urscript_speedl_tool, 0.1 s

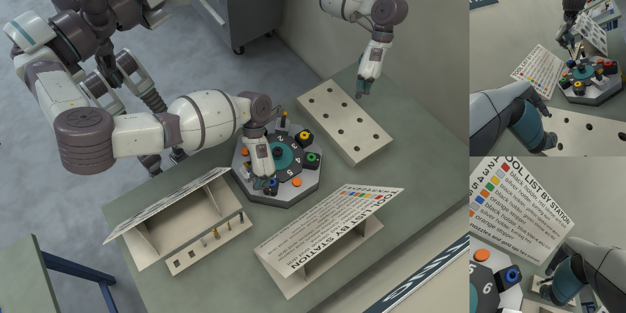R 0 977 421, -24 96 -14, 30 -6 -95, 12, tips 22 35 153, 23 80 155, 9 55 93. L 367 933 738, 0 100 -1, 25 1 97, 24, tips 22 -27 153, 22 -89 155, 8 -54 92. Base. Camera 1164, -6 89 46, 100 7 0

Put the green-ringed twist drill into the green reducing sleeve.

speedl(in_tool([-0.145, 0.155, 0.075, 0.19, 0.02, 0.59]), a=5) # right
rq_move(231) # right
set_thumb([0.000, 0.000, 0.000]) # right
set_index([0.000, 0.000, 0.000]) # right
set_middle([0.000, 0.000, 0.000]) # right
speedl(in_tool([0.000, 0.000, 0.000, 0.00, 0.00, 0.00]), a=5) # left
rq_move(204) # left
set_thumb([0.000, 0.000, 0.000]) # left
set_index([0.000, 0.000, 0.000]) # left
set_middle([0.000, 0.000, 0.000]) # left
set_base([0.000, 0.000, 0.00])
